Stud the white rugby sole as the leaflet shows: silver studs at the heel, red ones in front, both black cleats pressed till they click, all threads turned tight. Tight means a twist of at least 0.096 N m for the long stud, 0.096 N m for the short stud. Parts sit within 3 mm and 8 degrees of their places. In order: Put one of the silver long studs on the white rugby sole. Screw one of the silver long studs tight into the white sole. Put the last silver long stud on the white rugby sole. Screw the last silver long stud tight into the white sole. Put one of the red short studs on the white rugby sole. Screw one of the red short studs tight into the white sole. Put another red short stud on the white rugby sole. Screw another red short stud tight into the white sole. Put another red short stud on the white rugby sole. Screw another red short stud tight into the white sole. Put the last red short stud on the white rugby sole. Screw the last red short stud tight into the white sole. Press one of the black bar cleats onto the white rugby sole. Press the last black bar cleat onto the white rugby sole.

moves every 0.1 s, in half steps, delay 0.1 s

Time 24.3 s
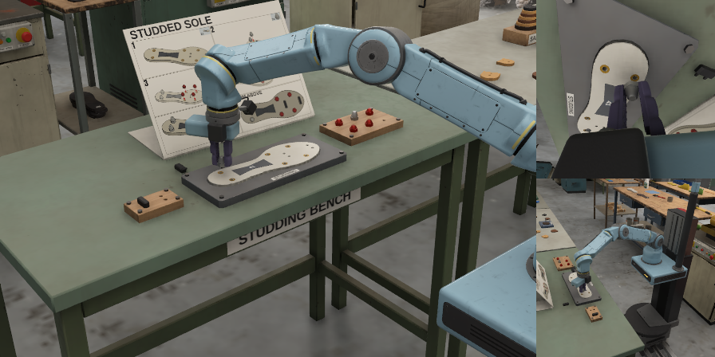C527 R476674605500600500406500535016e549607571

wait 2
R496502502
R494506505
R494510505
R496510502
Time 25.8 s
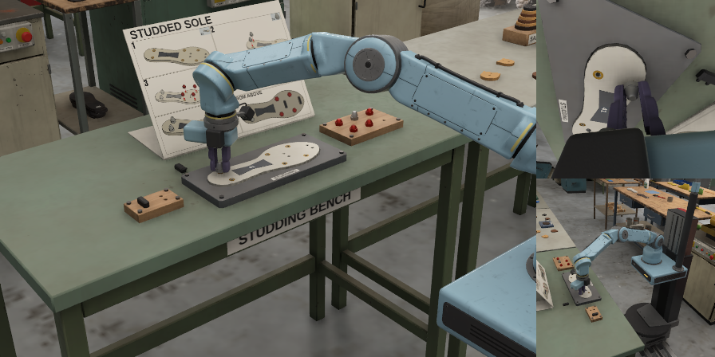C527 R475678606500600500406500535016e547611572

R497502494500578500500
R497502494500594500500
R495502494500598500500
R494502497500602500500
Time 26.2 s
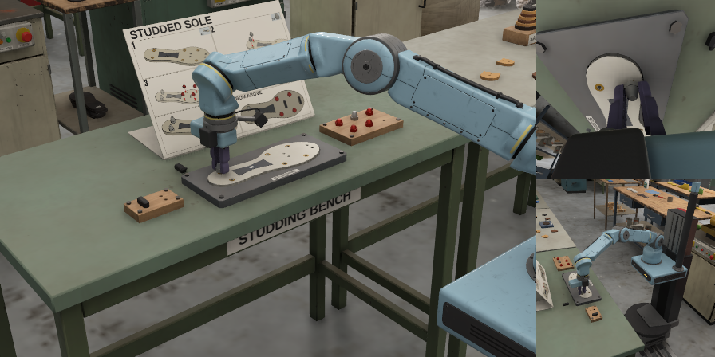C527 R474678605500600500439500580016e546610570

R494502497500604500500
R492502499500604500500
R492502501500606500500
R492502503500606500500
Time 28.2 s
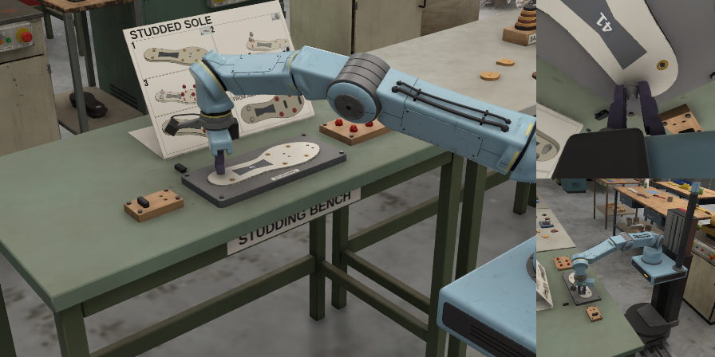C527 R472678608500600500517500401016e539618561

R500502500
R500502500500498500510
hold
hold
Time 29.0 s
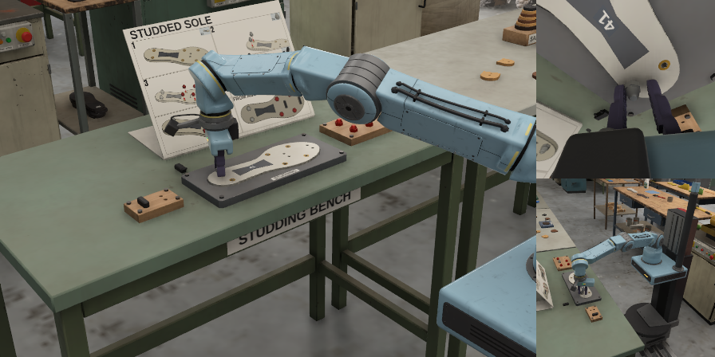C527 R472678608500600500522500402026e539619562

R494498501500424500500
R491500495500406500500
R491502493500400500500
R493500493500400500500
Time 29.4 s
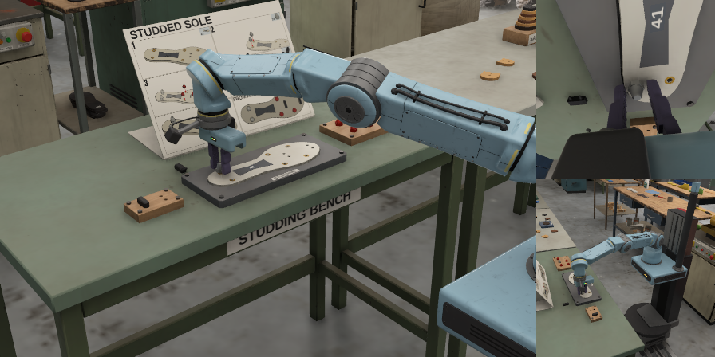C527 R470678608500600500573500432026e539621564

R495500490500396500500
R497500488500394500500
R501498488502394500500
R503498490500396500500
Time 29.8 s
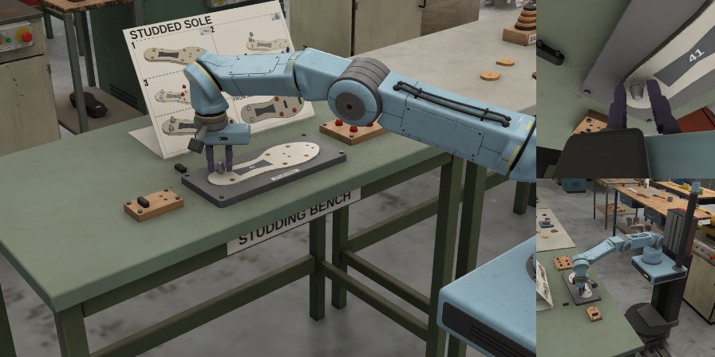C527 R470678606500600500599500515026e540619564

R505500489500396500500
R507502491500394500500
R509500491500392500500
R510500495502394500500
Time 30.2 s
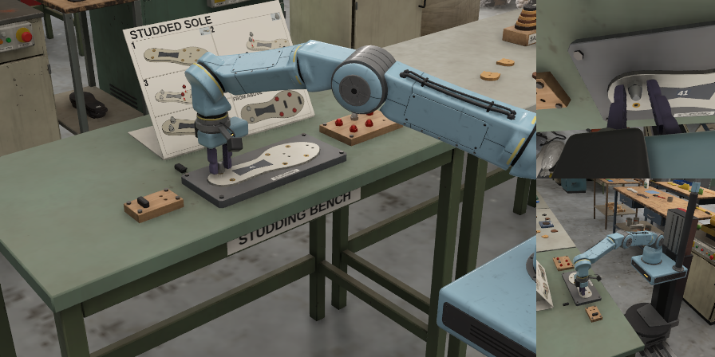C527 R471678604500600499557501582026e542614564

R510500495502394500500
R510498497500394500500
R512500501500394498500
R510500503500394500500
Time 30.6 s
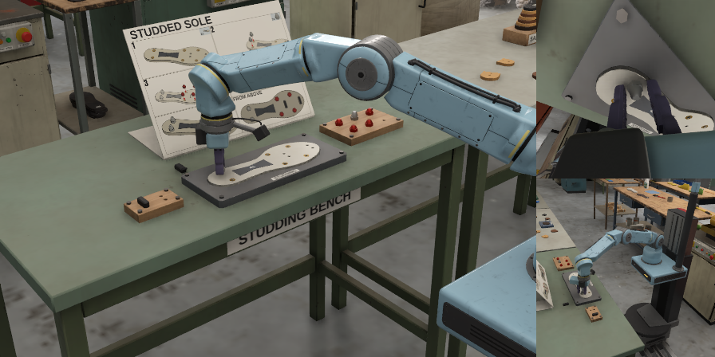C527 R473678603500600500480500598026e544610566

R511498505500394500500
R509498509500396500500
R507502507500404500500
R501502508500426500500
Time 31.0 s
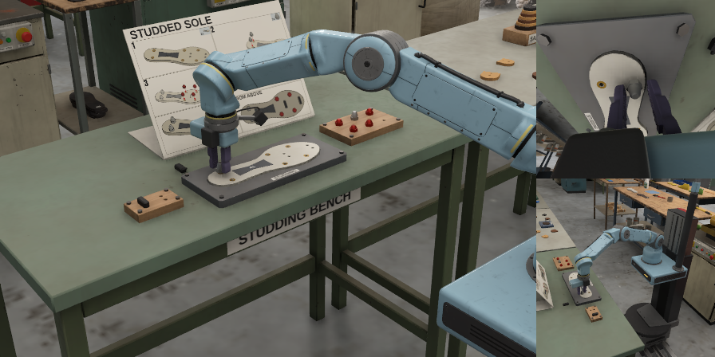C527 R475677604500600500422500562026e546608569

R497500508500450500474
R496500504500476500500
hold
hold
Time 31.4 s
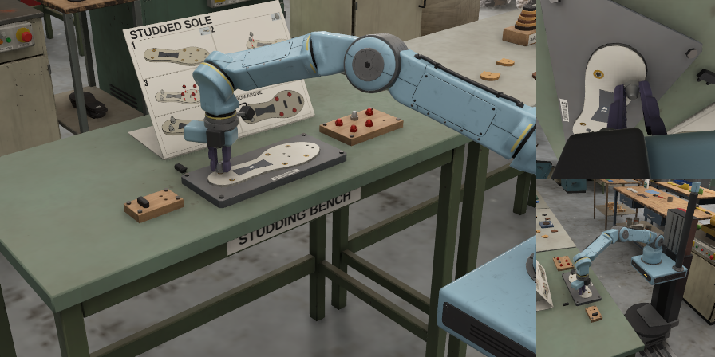C527 R475678605500600500406500535017e547610571

R498500500500500500500
hold
R500500498500508500500
R500500496500542500500
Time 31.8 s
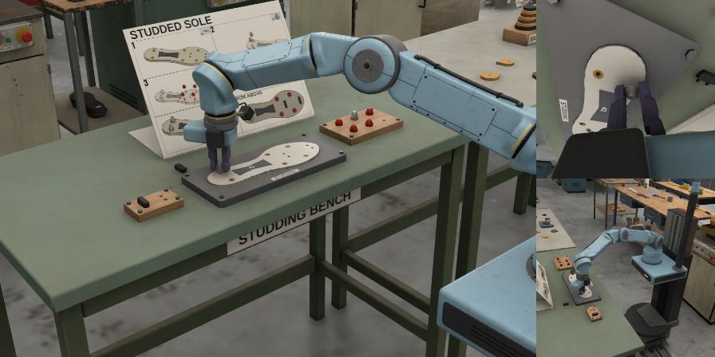C527 R475678605500600500407500537016e547610571

R497500494500576500500
R495500494500594500500
R493500495500600502500
R494500497500602502500
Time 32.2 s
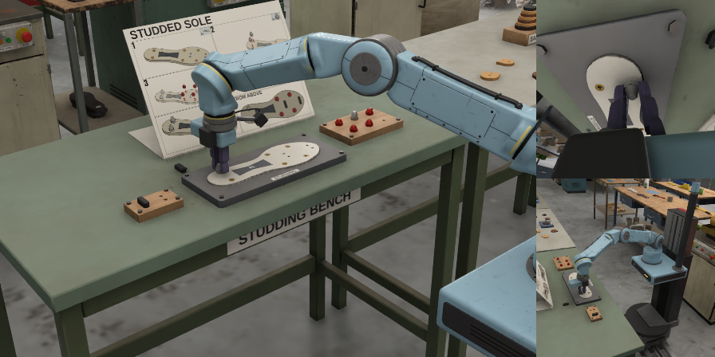C527 R474678604500600500442500581016e546610569

R492500499500602500500
R492500499500604500500
R492500501500604500500
R492500503500604500500
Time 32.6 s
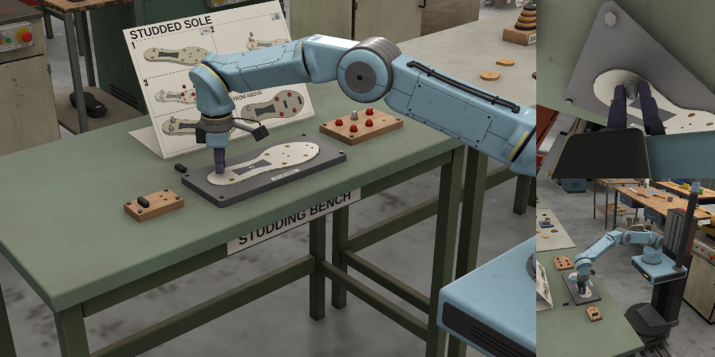C527 R472678604500600500517500599016e543611566

R492500503500606500500
R494500505500606500500
R495500507500606500500
R497500506500604500500
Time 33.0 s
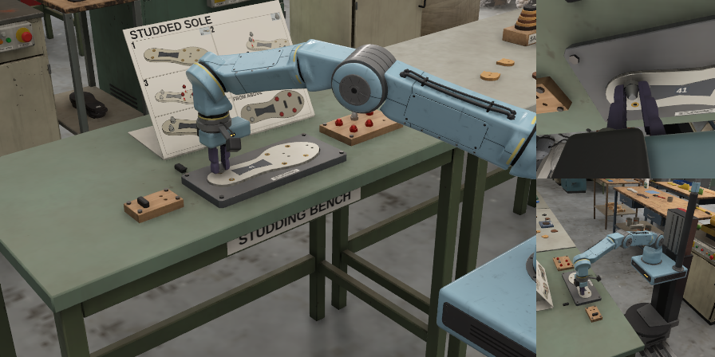C527 R471678605500600500583500556016e541615564

R499500508500604500500
R499500508500606500500
R501500508500606500500
R503500508500606500500
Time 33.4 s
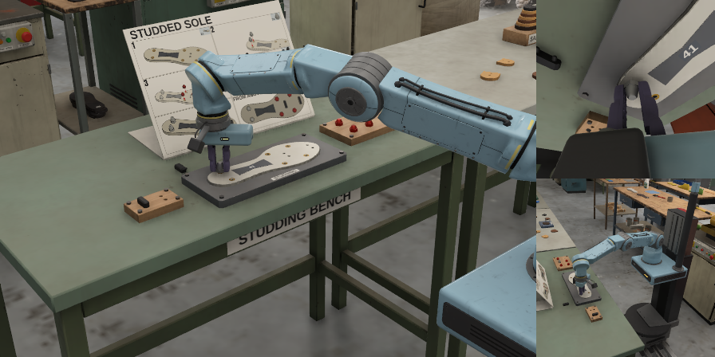C527 R471678607500600500595500470016e539619563

R505500506500604500500
R505500506500600500500
R507500505500596500500
R506500503500588500500
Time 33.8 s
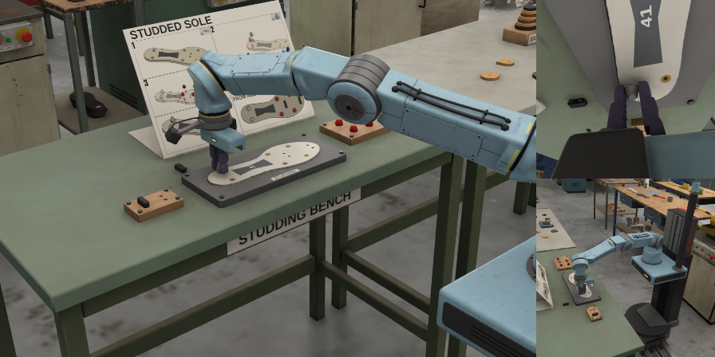C527 R472678608500600500547500412016e539619562

R504500502500568500500
R502498502500536500500
hold
hold
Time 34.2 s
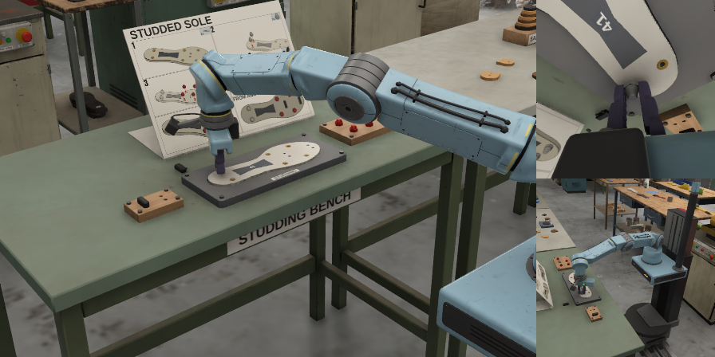C527 R472678608500600500517500401016e539618561

hold
hold
R500500500500500500510
hold
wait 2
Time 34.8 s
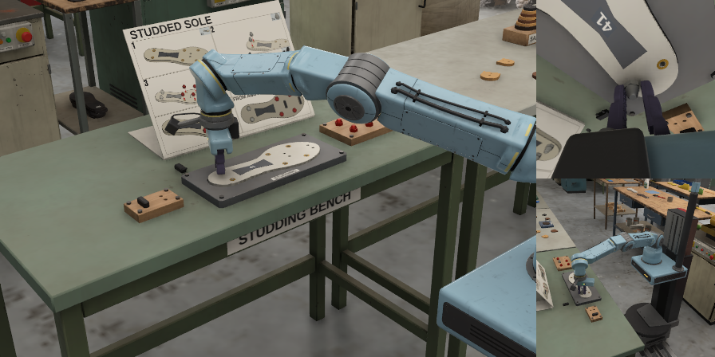C527 R472678608500600500517500401026e539618561

R500500500500492500500
R496500504500474500500
R494500505500452500500
R492502501500424500500
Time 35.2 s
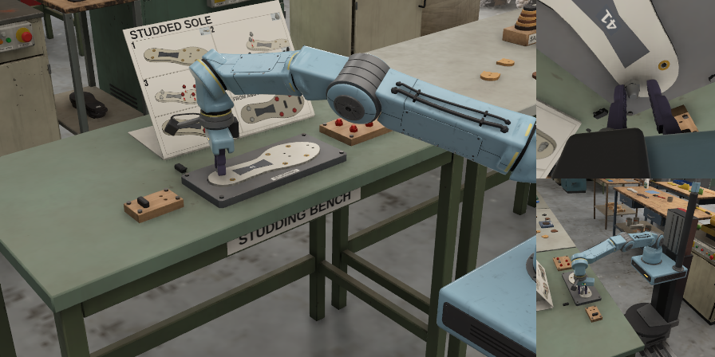C527 R472678609500600500530500405026e539620563

R491500495500406500500
R491500493500400500500
R493500493500398500500
R497500490500396500500
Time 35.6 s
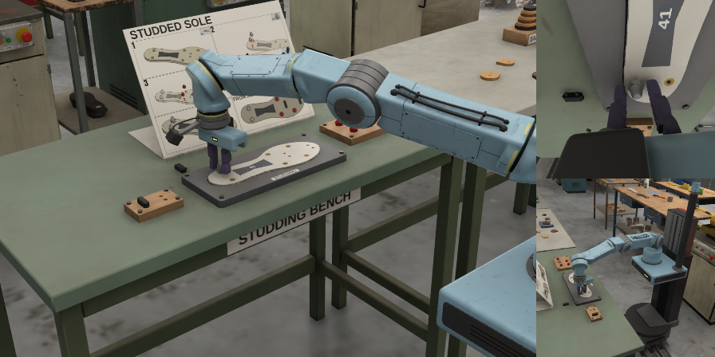C527 R470678608500600500579500439026e539622564

R497500488500396500500
R499500488502394500500
R503500488502394500500
R505498489500392500500
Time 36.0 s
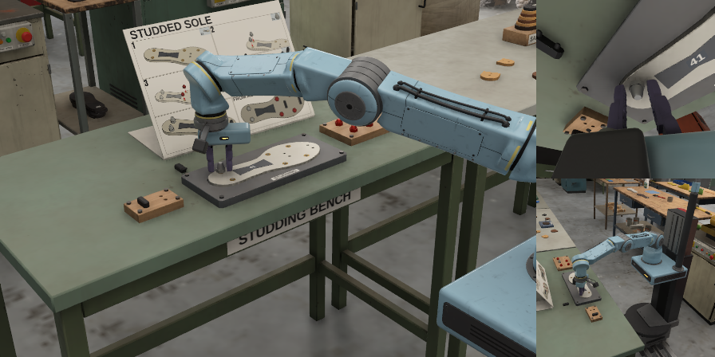C527 R470678605500600500597500525026e540618563

R505498491500394500500
R507502493500394498500
R509500493500394500500
R512500495500394500500
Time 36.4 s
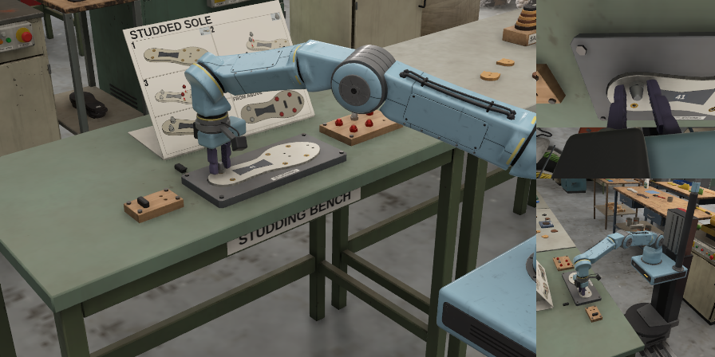C527 R471678603500600500549500587026e542613564

R512500499502394500500
R510498501500394500500
R510500503500394500500
R511500505500396500500
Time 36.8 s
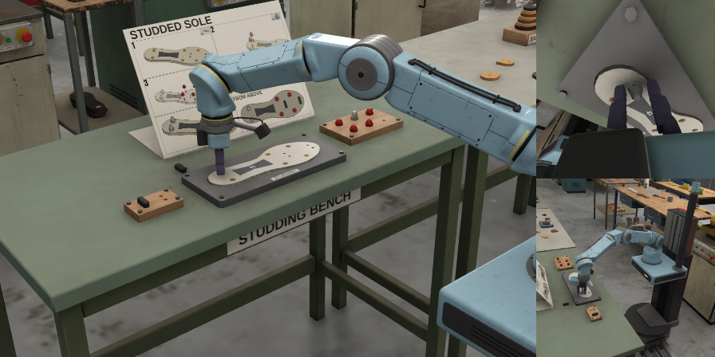C527 R473678603500600500479500598026e544610566

R509500507500398500500
R507500507500404500500
R501500508500424500500
R495500507500450500474
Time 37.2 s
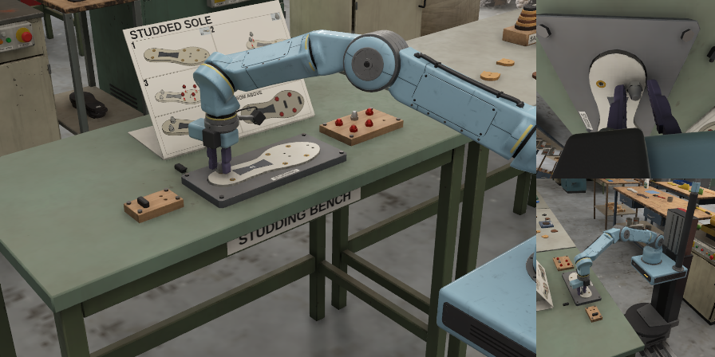C527 R475678604500600500417500555026e547608570

R496502504500476500500
hold
hold
R500500502500500500500
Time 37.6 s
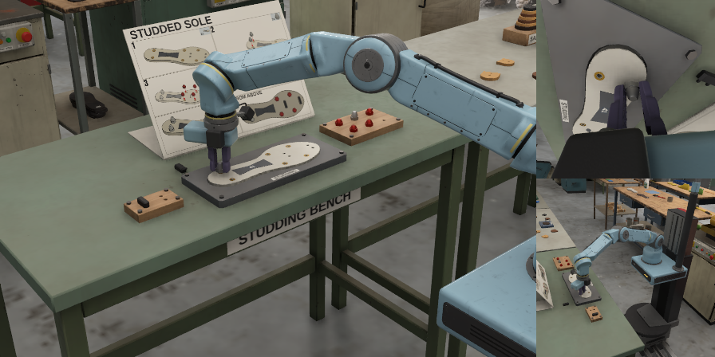C527 R475678605500600500406500534016e547610571

hold
R500500500500510500500
R498500498500544500500
R498500496500576500500
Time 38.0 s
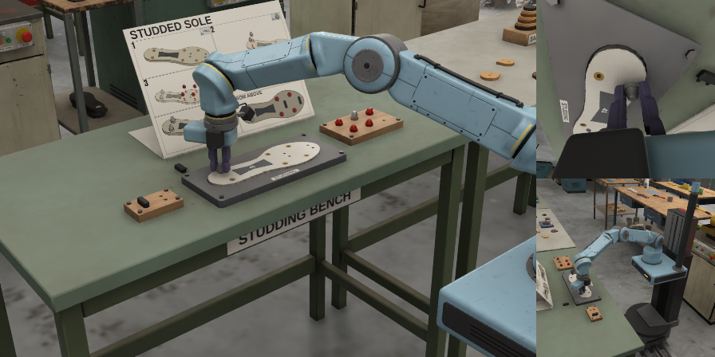C527 R475678605500600500407500537016e547610570

R495500494500592500500
R495500494500598500500
R494500497500604500500
R494500497500604500500
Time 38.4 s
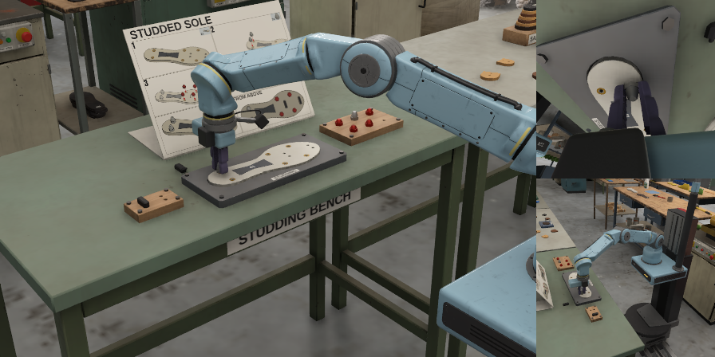C527 R474678604500600500449500586016e545610568

R494500499500604500500
R494500501500606500500
R492500503500604500500
R492500503500604500500
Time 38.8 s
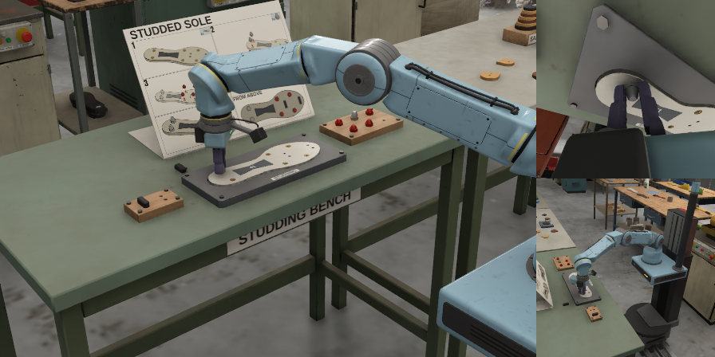C527 R472678604500600500536500593016e542614565

R494500505500606500500
R496500504500604500500
R497500506500604500500
R497500506500606500500
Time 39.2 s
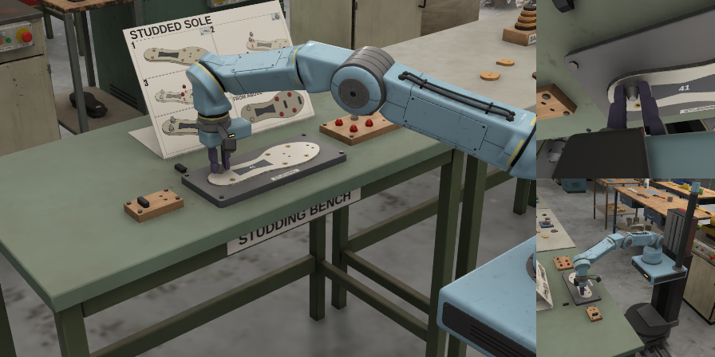C527 R471678605500600500588500548016e540616564

R499500506500606500500
R501500506500604500500
R503500506500604500500
R505500506500604500500
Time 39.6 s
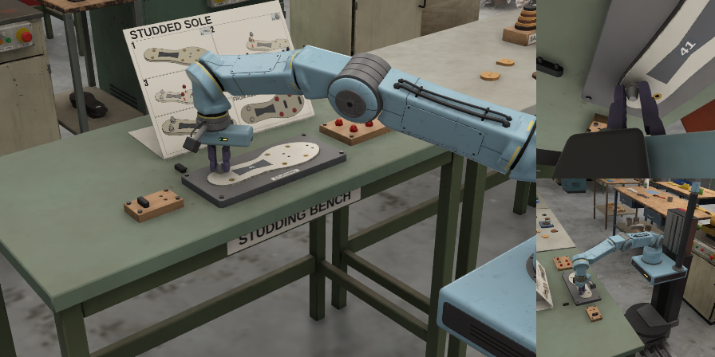C527 R471678607500600500592500460016e539619563

R505500506500606500500
R504500504500600500500
R504500504500588500500
R504500502500566500500
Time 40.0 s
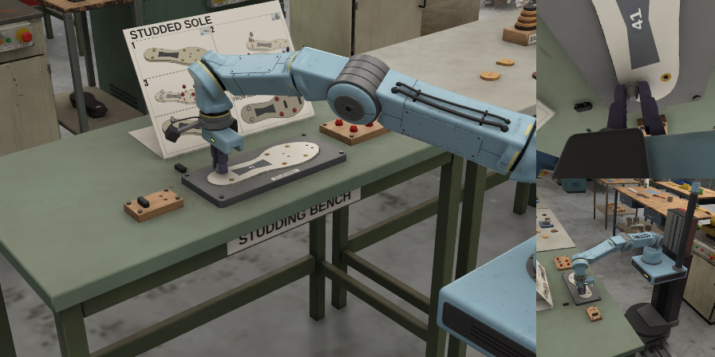C527 R472678608500600500546500411016e539619562

R502500502500532500500
hold
hold
R498500500500500500510
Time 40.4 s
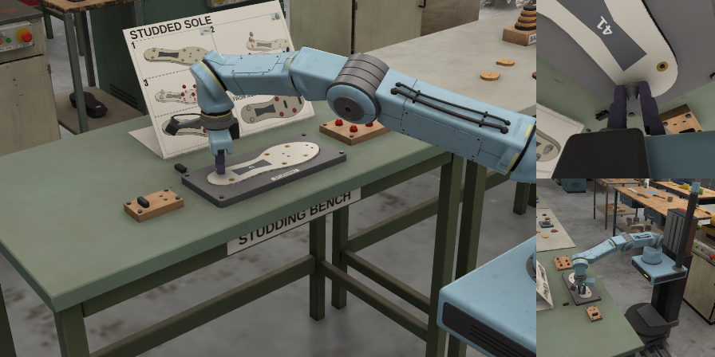C527 R472678608500600500517500401016e538618561

hold
hold
R502500500
R502500502500496500500
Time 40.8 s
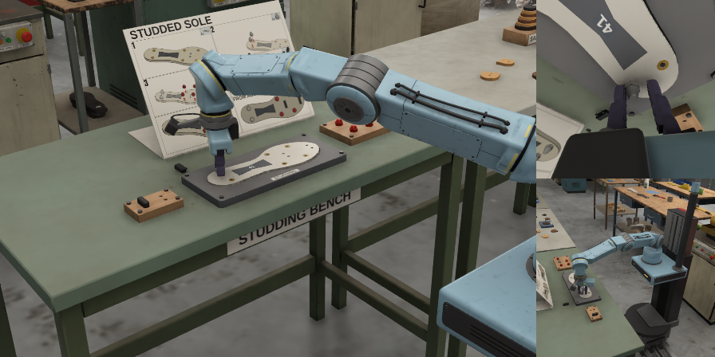C527 R472678608500600500517500401026e538619561

R498500504500482500500
R495500507500462500500
R492500503500434500500
R492500497500412500500
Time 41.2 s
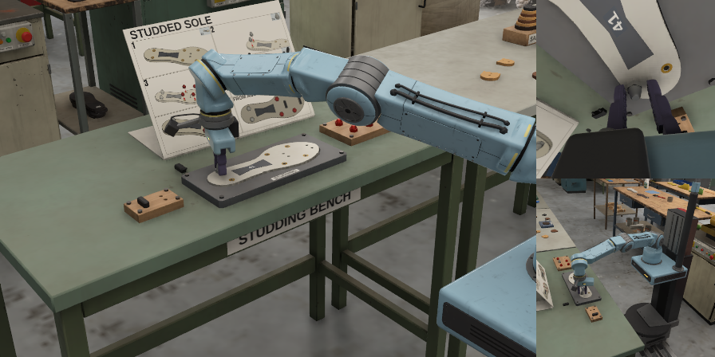C527 R472678609500600500538500407026e539621563

R491500493500402500500
R493500491500398500500
R495500490500398500500
R497500488500396500500
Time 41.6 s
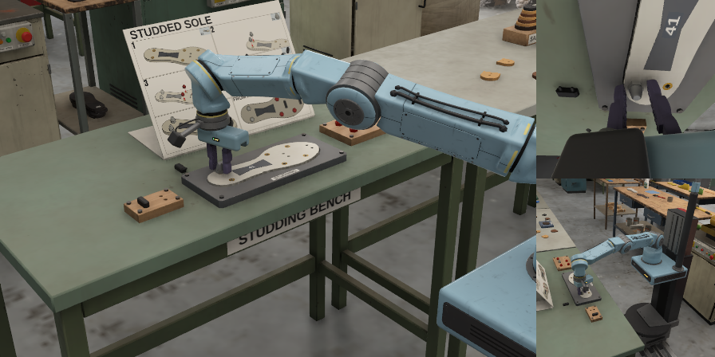C527 R470678608500600500586500449026e539622564

R499500490500394500500
R501500488500392500500
R503500490500392500500
R505500489500394500500
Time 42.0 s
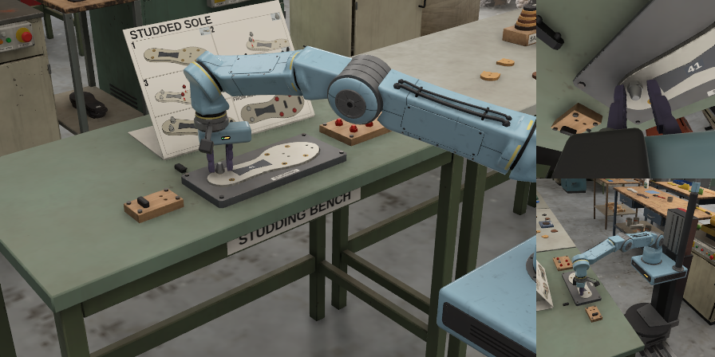C527 R470678605500600500596500527026e540619563

R507500491502396500500
R509500493502394500500
R510498495500394500500
R512500497500394500500
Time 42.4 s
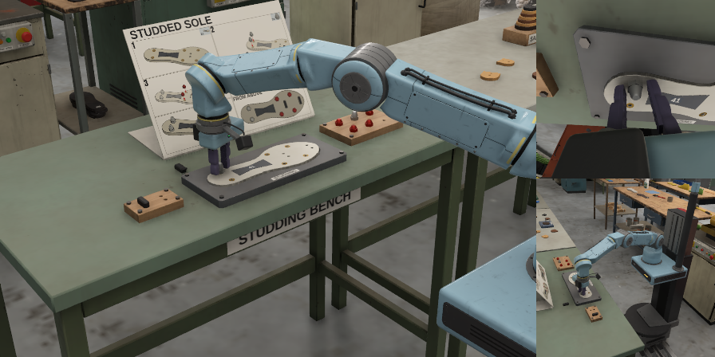C527 R472678603500600500538500593026e542612564

R512500499500394500500
R512500503500394500500
R509500505500394500500
R509498505500398500500
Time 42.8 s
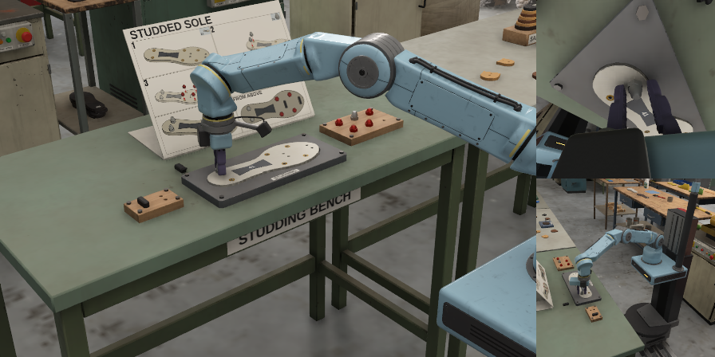C527 R474678603500600500468500595026e545609566

R509500507500400500500
R503500510500416500500
R497500508500438500474
R496502504500464500500
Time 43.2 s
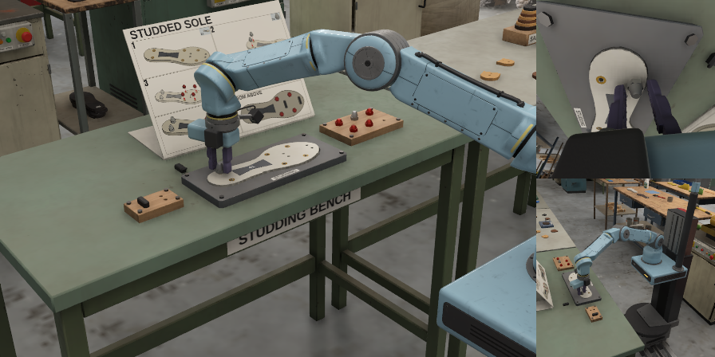C527 R475678605500600500413500549026e547609570

R498500502
hold
hold
hold
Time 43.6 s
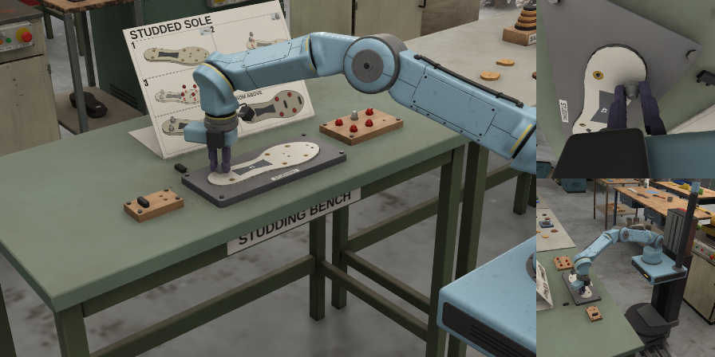C527 R475678605500600500406500534016e547610571

hold
R500498498500528500500
R498498496500566500500
R495500494500588500500
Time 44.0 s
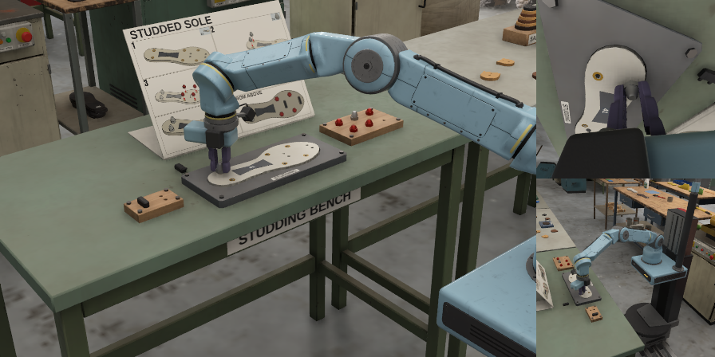C527 R475678605500600500413500549016e546610570

R495500494500596500500
R493500495500600500500
R494500499500602500500
R494500499500604500500
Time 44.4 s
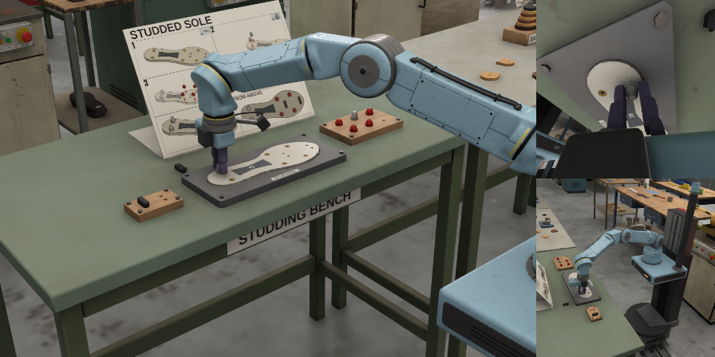C527 R473678604500600500469500595016e544611566

R492500499500606500500
R492500501500606500500
R492500503500604500500
R494498505500604500500
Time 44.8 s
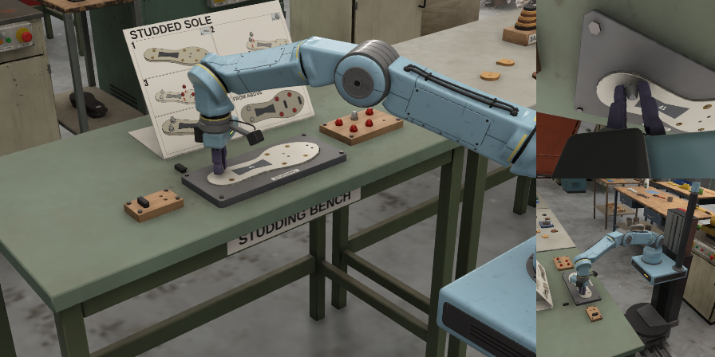C527 R472678604500600500547500588016e541614564

R495500507500606500500
R497500506500606500500
R499500508500606500500
R499500508500604500500
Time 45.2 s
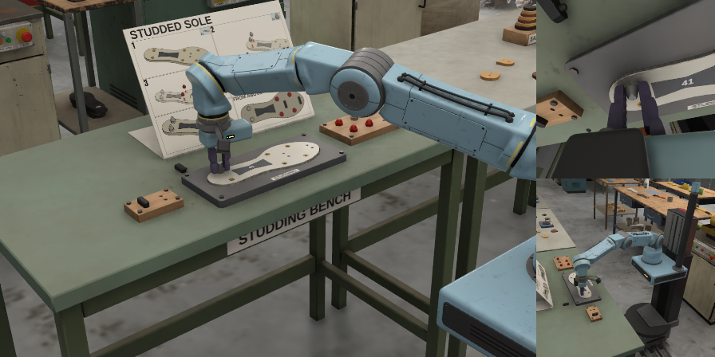C527 R471678605500600500596500527016e540617563

R501500506500604500500
R503500506500606500500
R503498508500606500500
R505500508500606500500
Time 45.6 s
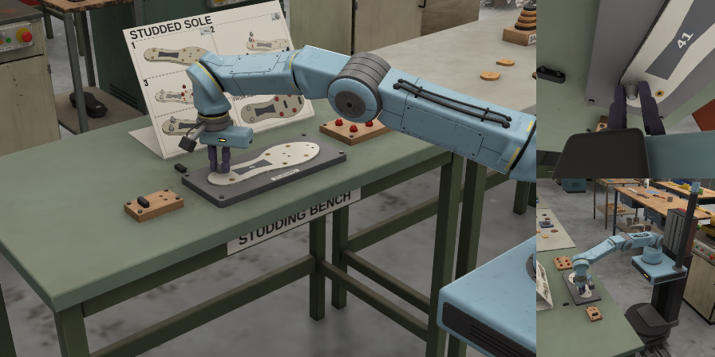C527 R471678607500600500591500459016e539618562

R507500505500604500500
R506498501500594500500
R504498502500578500500
R504498502500546500500
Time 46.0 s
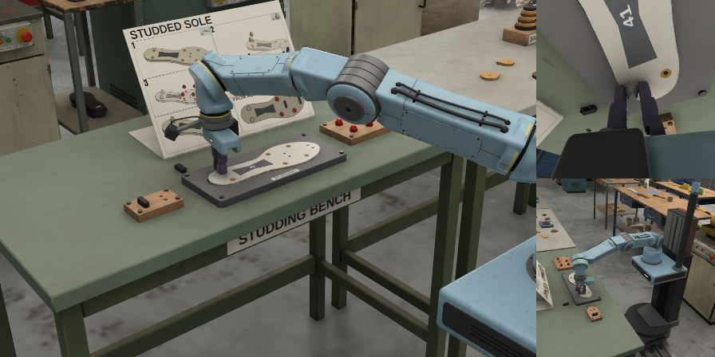C527 R472678608500600500530500404016e538618561

hold
hold
R500500500
R500500500500500500510
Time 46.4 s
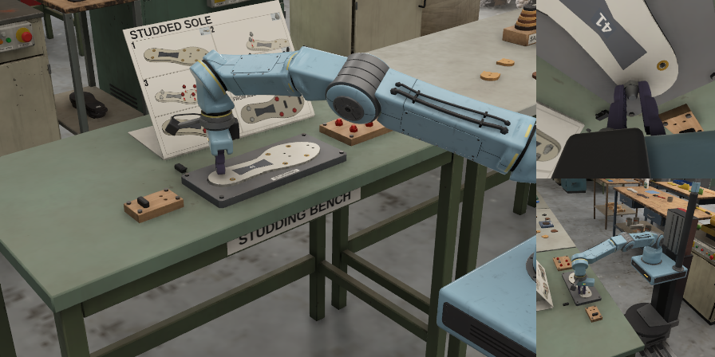C527 R472678608500600500517500401016e538618561

hold
hold
hold
R500500500500496500500
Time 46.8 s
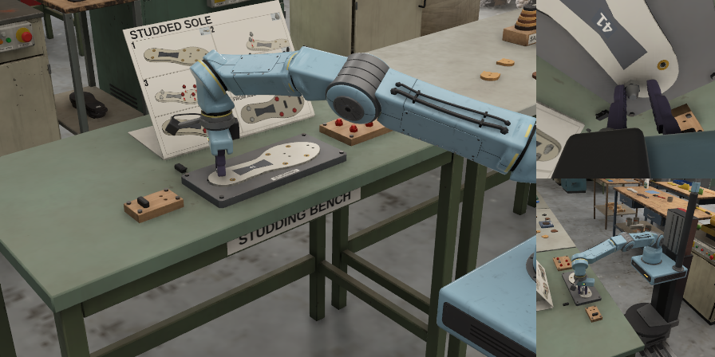C527 R472678608500600500517500401026e538618561

R496500504500480500500
R495500507500460500500
R494502503500432500500
R491500495500410500500
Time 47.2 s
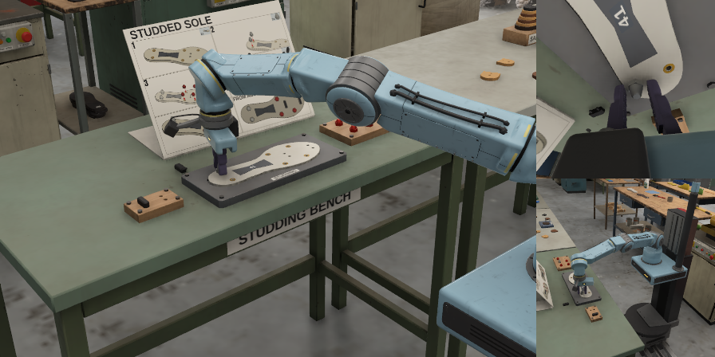C527 R471678609500600500546500411026e539620563

R491500493500400500500
R493502493500398500500
R495500490502396500500
R497498490502396500500
